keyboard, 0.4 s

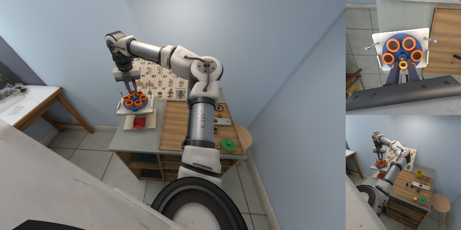R -211 365 502, 1 100 -1, 98 -1 20, 21. Base. Camera 1400, 0 74 67, 100 0 0

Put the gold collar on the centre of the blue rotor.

> a2 f10 w1 e1 x10
